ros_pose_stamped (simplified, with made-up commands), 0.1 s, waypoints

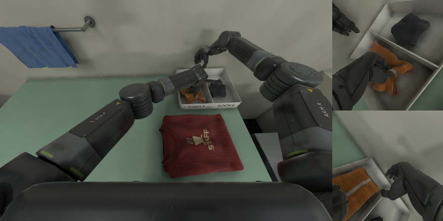R 715 -215 142, 5 3 -100, 88 47 6, 45, tips 15 17 124, 21 77 126, 4 77 125, -13 78 122, -28 80 109. L 561 -186 34, -13 4 -99, -93 33 14, 2, tips 17 -40 123, 20 -58 125, 3 -56 125, -13 -51 122, -28 -53 109. Base. Head 0 54. Camera 85 -2 574, 55 0 -84, 0 -100 0
right_pose: {position: {x: 0.7146, y: -0.2152, z: 0.1422}, orientation: {x: 0.515, y: 0.857, z: 0.024, w: 0.016}}
right_gripper: {position: 0.0452}
right_thumb: {thumb_x: 0.0151, thumb_y: 0.0168, thumb_z: 0.1241}
right_index: {index_x: 0.0210, index_y: 0.0771, index_z: 0.1256}
right_middle: {middle_x: 0.0038, middle_y: 0.0770, middle_z: 0.1255}
right_ring: {ring_x: -0.0125, ring_y: 0.0777, ring_z: 0.1217}
right_little: {little_x: -0.0279, little_y: 0.0798, little_z: 0.1095}
left_pose: {position: {x: 0.5607, y: -0.1858, z: 0.0343}, orientation: {x: 0.576, y: -0.815, z: -0.055, w: 0.041}}
left_gripper: {position: 0.0019}
left_thumb: {thumb_x: 0.0171, thumb_y: -0.0404, thumb_z: 0.1233}
left_index: {index_x: 0.0195, index_y: -0.0584, index_z: 0.1254}
left_middle: {middle_x: 0.0031, middle_y: -0.0562, middle_z: 0.1249}
left_ring: {ring_x: -0.0129, ring_y: -0.0511, ring_z: 0.1217}
left_little: {little_x: -0.0277, little_y: -0.0534, little_z: 0.1093}
base: {forward: 0.0000, left: 0.0000, turn_left: 0.000}
head: {pan: 0.000, tilt: 0.951}

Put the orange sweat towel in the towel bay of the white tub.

right_pose: {position: {x: 0.7151, y: -0.2163, z: 0.1425}, orientation: {x: 0.520, y: 0.854, z: 0.024, w: 0.016}}
right_gripper: {position: 0.0448}
right_thumb: {thumb_x: 0.0152, thumb_y: 0.0166, thumb_z: 0.1241}
right_index: {index_x: 0.0209, index_y: 0.0776, index_z: 0.1255}
right_middle: {middle_x: 0.0038, middle_y: 0.0765, middle_z: 0.1254}
right_ring: {ring_x: -0.0125, ring_y: 0.0779, ring_z: 0.1217}
right_little: {little_x: -0.0278, little_y: 0.0800, little_z: 0.1095}
left_pose: {position: {x: 0.5607, y: -0.1858, z: 0.0303}, orientation: {x: 0.576, y: -0.816, z: -0.043, w: 0.030}}
left_gripper: {position: 0.0000}
left_thumb: {thumb_x: 0.0189, thumb_y: -0.0644, thumb_z: 0.1113}
left_index: {index_x: 0.0197, index_y: -0.0416, index_z: 0.1186}
left_middle: {middle_x: 0.0049, middle_y: -0.0498, middle_z: 0.1215}
left_ring: {ring_x: -0.0129, ring_y: -0.0513, ring_z: 0.1216}
left_little: {little_x: -0.0276, little_y: -0.0534, little_z: 0.1093}
base: {forward: 0.0000, left: 0.0002, turn_left: 0.000}
head: {pan: -0.015, tilt: 0.940}
